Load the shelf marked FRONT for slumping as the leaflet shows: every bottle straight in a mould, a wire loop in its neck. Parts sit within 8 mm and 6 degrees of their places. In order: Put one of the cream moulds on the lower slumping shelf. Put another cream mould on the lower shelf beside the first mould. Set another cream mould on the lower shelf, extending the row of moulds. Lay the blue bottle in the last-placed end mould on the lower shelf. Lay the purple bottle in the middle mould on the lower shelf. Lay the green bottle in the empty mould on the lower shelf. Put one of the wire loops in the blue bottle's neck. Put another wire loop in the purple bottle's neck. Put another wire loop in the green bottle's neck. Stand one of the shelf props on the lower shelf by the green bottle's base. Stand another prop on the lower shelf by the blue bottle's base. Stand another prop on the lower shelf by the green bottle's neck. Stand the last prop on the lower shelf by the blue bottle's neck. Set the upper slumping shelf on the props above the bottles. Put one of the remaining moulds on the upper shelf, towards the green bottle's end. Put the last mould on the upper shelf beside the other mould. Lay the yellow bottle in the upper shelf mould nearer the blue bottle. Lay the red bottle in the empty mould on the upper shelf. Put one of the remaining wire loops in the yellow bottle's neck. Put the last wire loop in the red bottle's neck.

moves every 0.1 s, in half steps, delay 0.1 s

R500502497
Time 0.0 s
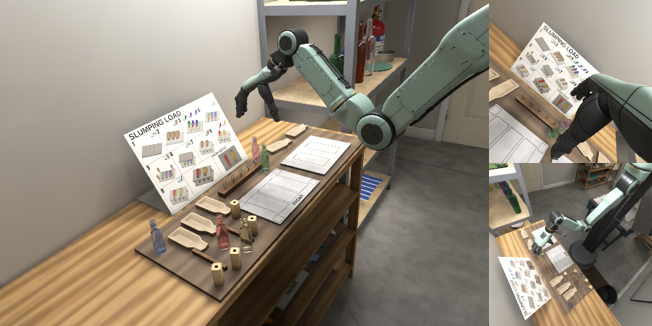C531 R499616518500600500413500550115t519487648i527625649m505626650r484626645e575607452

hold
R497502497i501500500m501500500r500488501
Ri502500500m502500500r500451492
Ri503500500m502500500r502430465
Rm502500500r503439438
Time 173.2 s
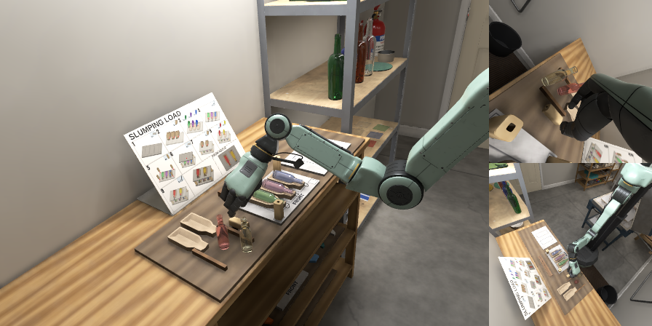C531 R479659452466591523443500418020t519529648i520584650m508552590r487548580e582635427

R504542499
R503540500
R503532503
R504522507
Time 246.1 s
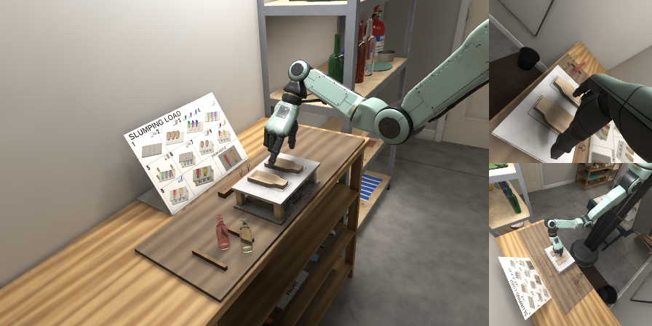C531 R516644499489599509441501419081t520488648i520624649m508553590r487548579e587604453

R488502467492530491500t500510501i500487501
R485502459489540488500t500511500i500489500
R484504449485548487500t500511500i500490500
R483504444482554490500t500510500i500490500
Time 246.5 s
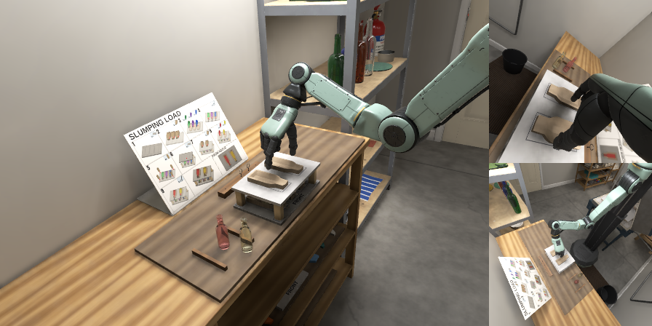C531 R514644491499600503422501438059t520501649i520607650m508553590r487548579e588607448

R484502446480554491500t500510500i500489500
R484502446480554494500t500510500i500490500
R484504446479556495500t500510500i500490500
R486506445479556498500t500510500i500495500
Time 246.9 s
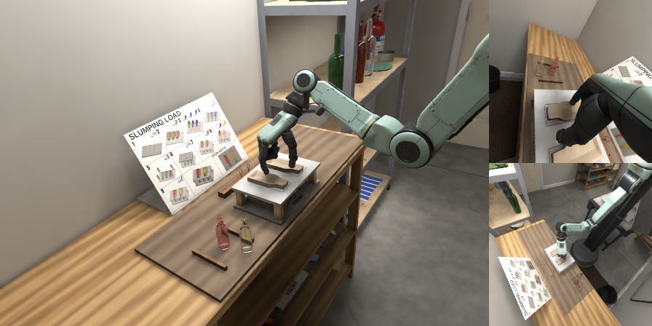C531 R511644479504599487403500476041t520513649i520594650m508553590r487548579e593613439

R487504446479556501500t500499500i500498500
R487504443477554502500t500504499i501493499m500500499r500500499
R488504445477554505500t499500500i500498500m500500501r500500501
R488506445479556507500t500505500m500500501
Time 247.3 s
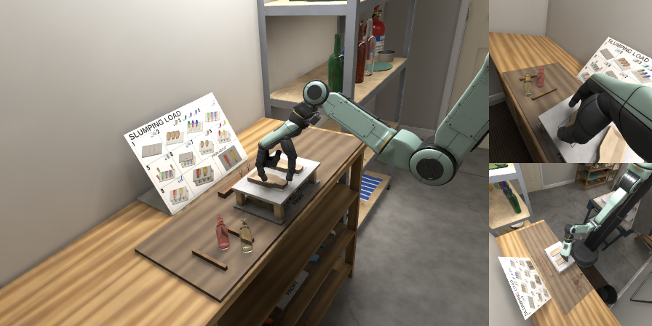C531 R508644466494595471402500518032t520519649i520587650m508552589r487548579e600619427

R488506445480556508500t500502500i499500500m500500501r500500501
R490506443481554512500t501509499i501492499m500500498r500501498
R490508443484552512500t500503500i499500500m500500499r500500499
R490508446484550512500m500500501
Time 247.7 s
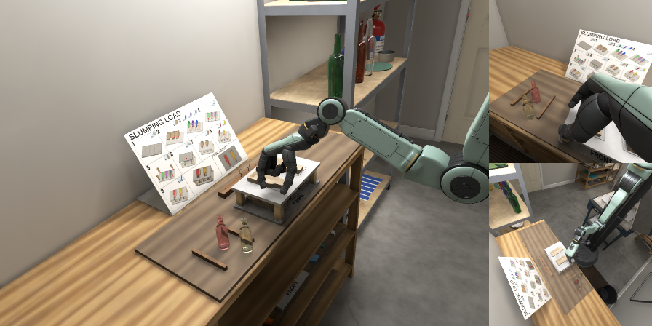C531 R505644454473589464418499558025t520525648i520584650m508552589r487549579e613624415

R491508450487546512500i499505500m500500501r500500501
R491510456490540513500
R491510456491538514500
R492510457493536513500
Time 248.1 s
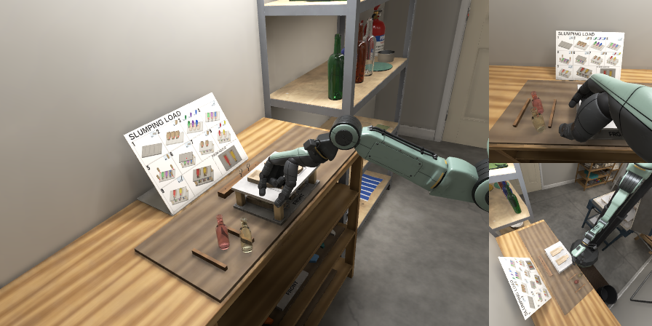C531 R503645444453583469442498582027t520524649i520589650m508552590r487549580e624625406

R492510460494534511500
R491510462494534511500
R491512462494534511500
R491516462496534513500
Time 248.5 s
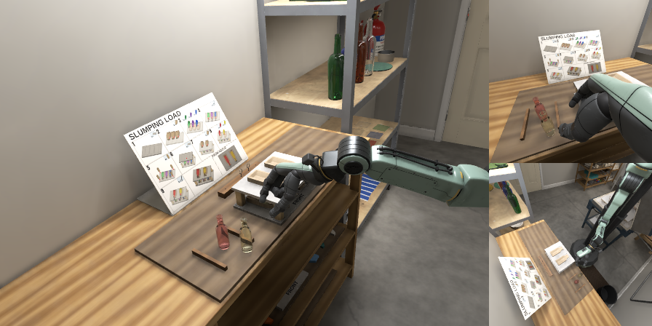C531 R502646435439576480466498594027t520524649i519589650m508552590r487549580e631625404

R494516467497528511500
R495514477498518507500
R495514486499510504500
R496512493499506501500
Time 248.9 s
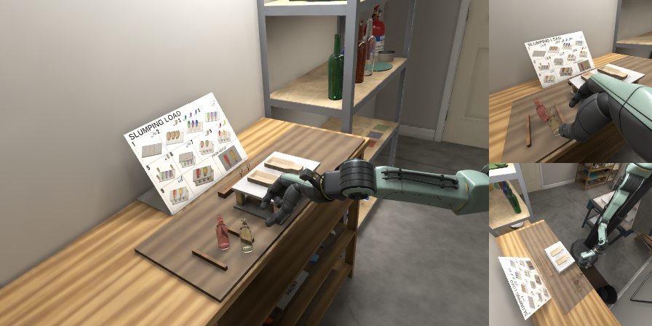C531 R500648430430571491484498599027t520524649i519589650m508552590r487549580e631625405

R496510496
hold
hold
R500504497
hold
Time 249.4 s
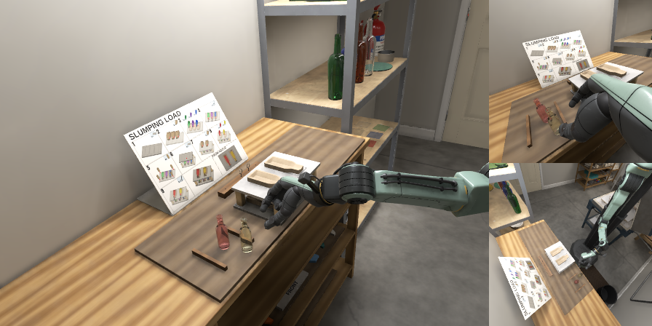C531 R500649429430571491486498599027t520524649i519589650m508552590r487549580e630625405

hold
R499506499
hold
R497506497
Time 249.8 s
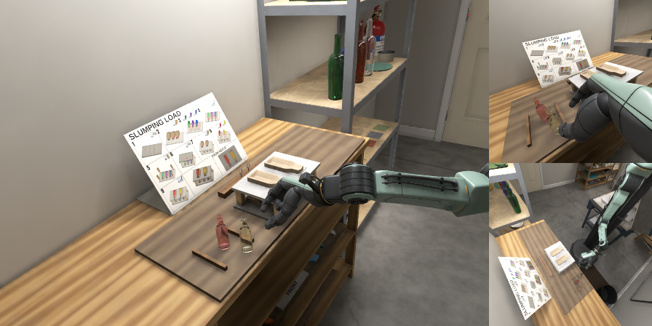C531 R500650429430571491486498599027t520524649i519589650m508552590r487549580e631625405

hold
hold
R487514498t500501500i500498500
R476526498t500505500i500497500r500500499
R465538498t500501500i500499500r500499500
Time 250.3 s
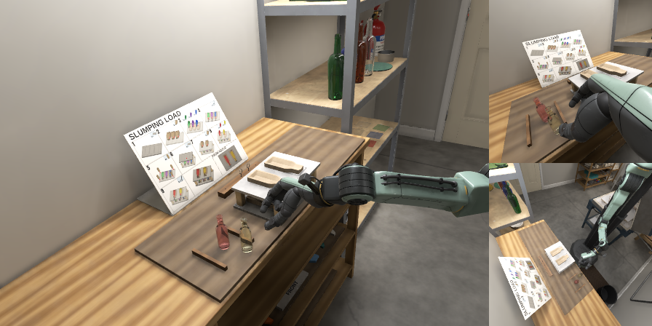C531 R499651429430571491486498599027t520524649i520589650m508552590r487549580e630625405

R458544496
R460544496r500500501
R466538497
R475528497
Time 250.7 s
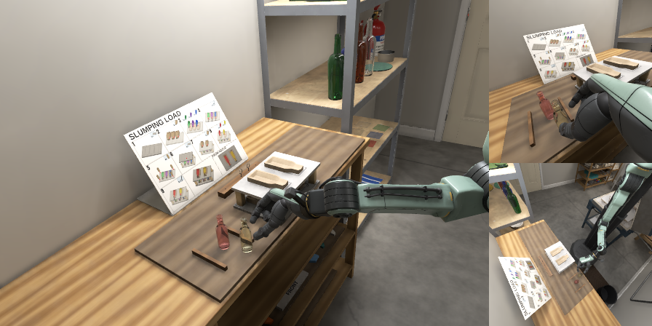C531 R491659429430571491486498599025t520526649i520588650m508552589r487548580e623625405

R482520498500502500500
R487514498
R492510497
hold
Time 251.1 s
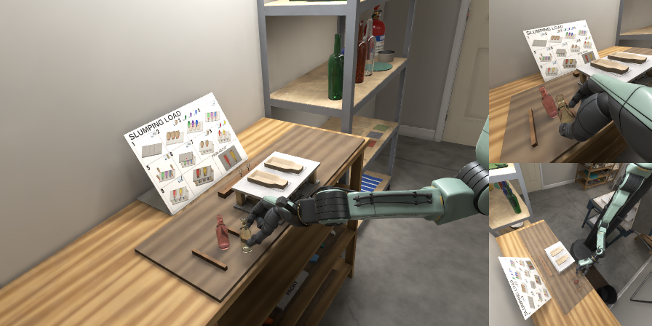C531 R487663429430571492487498599025t520525649i520588650m508552589r487548580e618625405

hold
R499504499
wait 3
R496504499
hold
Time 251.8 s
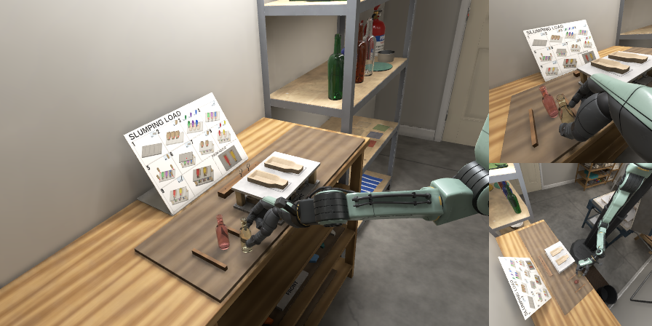C531 R487664429430571492487498599025t520525649i520588650m508552589r487548580e618625405

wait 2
Rt500504500i500497500
Rt500506500i500495500
hold
Rt500505500i501495500
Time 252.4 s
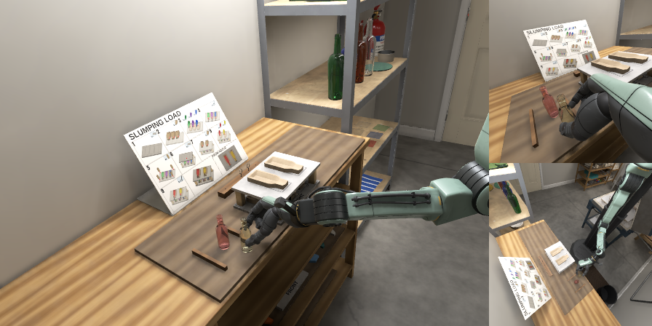C531 R487663429430571492487498599021t520528649i520586650m508552589r487548580e618625405

Rt500504500i501495500
Rt500504500
Rt500501500i500499500
Rt500504499i500496499m500500499r500500499
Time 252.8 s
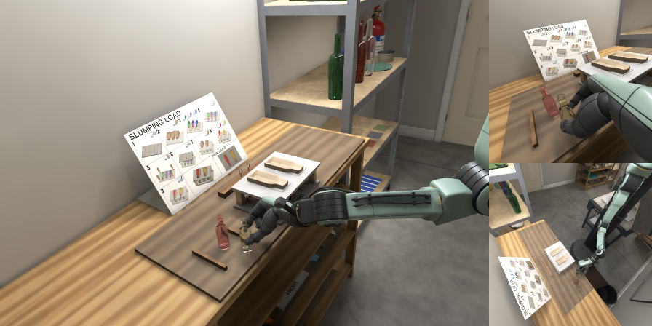C531 R487663429430571492487498599014t520533649i521581650m508552589r487548580e618625405

Rt500509498i500491498m500500497r500500496
Rt500512497i501488497m500500496
Rt501512497m500500496r500500496
Rt501513497i502487497m500500496r500500497
R499496499m500500496r500500497
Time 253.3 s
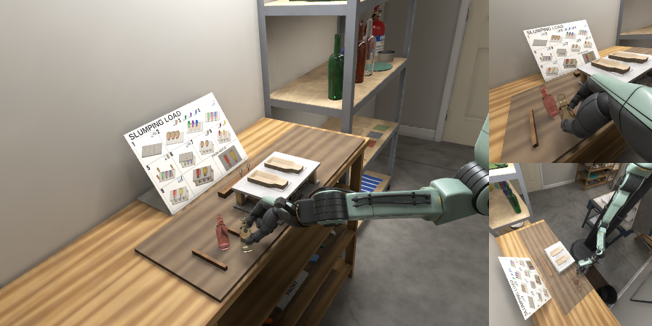C531 R487663429430571492487498599012t519534649i520580650m508552586r487548576e618625405

R499478499t501513497m500500496r500500497
R500456506501494496500t501514496m500500496r500501497
R504442516502484490500m500500496r500501497
R507438524502476484500t502514496m500500496r500501497
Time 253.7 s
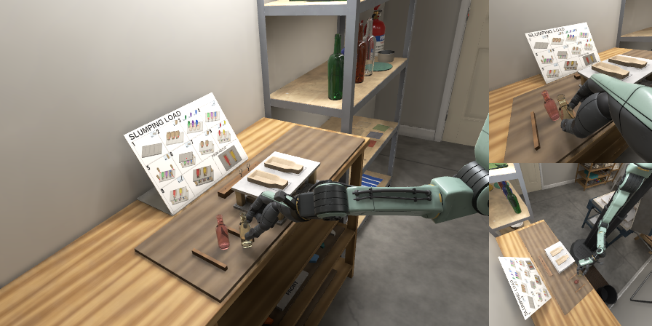C531 R487658430431572491485498599012t519534649i520579650m508552581r487549572e618625405

R509450530505470482500i502486496m500501497r500501497
R508464531507468479500
R508472534507468479500
R509474536510464479500m500501499r500502499
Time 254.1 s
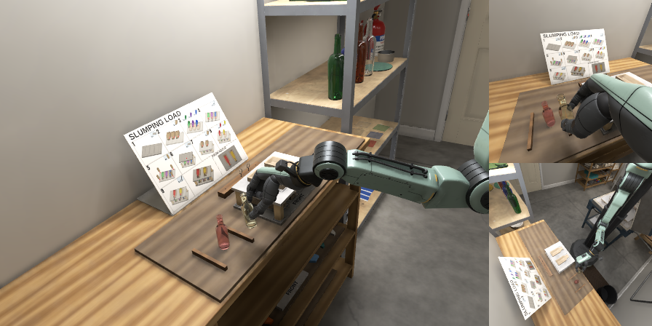C531 R490646436444581480464498593012t519535648i520579650m508553576r487550569e617625406

R511478537515460478500
R512480538516460476500
R515482541517458478500
R515484544520454478500
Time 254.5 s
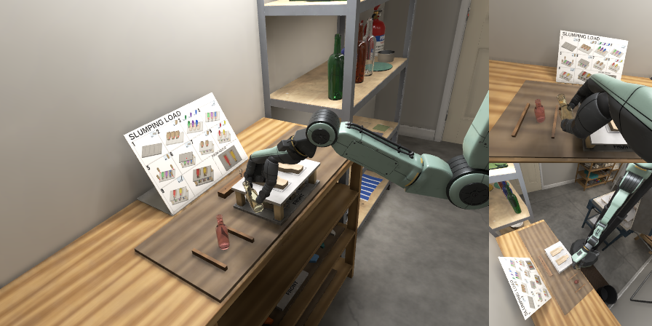C531 R493641444465590475438498579013t520534648i520579650m508554576r486552568e610624410

R516486546525450476500
R518488544529450478500
R518490544530450482500
R518490544530450485500
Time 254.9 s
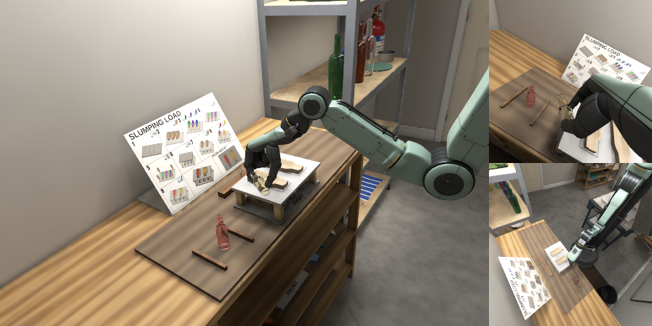C531 R498638455489598484413498550013t520534648i520579650m508554576r486552568e601621417

R520492544533450488500
R522496543533448491500
R525496543533450494500
R525496543534450498500
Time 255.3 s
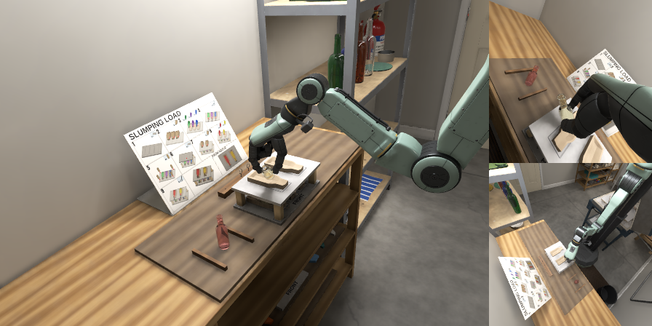C531 R504636466499600507401498512013t520534649i520579650m508554576r486552568e598620422

R525498543535450502500
R526500544534450503500
R529504544534450506500
R529506544532450511500
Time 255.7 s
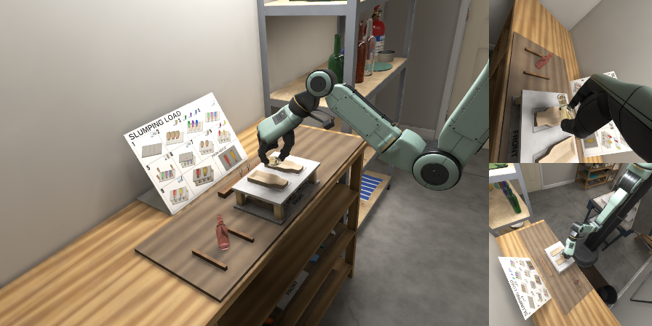C531 R509634478490595531404499473013t520534649i520579650m508554576r486552568e601620424

R529508544529450513500
R527510546528452515500
R526516544525456517500
R525522540522460517500
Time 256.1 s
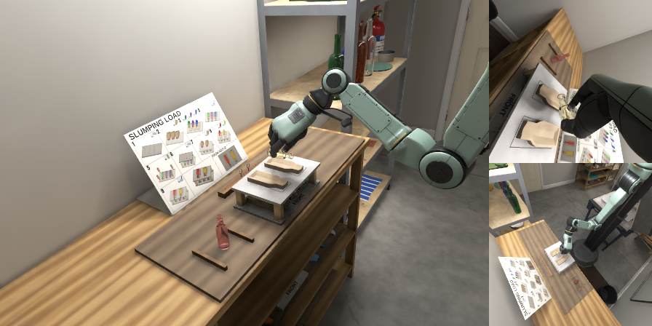C531 R515635489465583543421499439013t520534649i520579650m508554576r486552568e607621426

R519524531517468514500
R512524521511476512500
R507522513507486504500
R503520506504494501500
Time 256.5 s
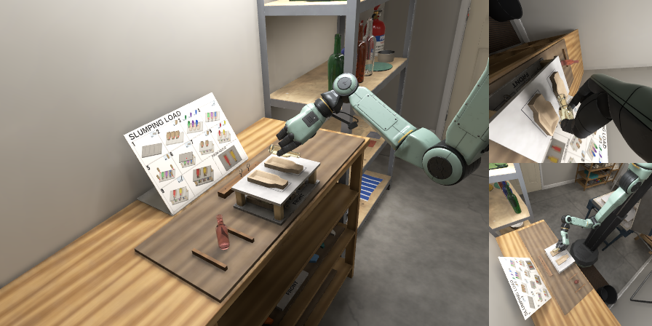C531 R518639497444572541439499420013t520534649i520579650m508554575r486552568e610621429

R499514499
R497510497
R499508499
R499506499500498500500
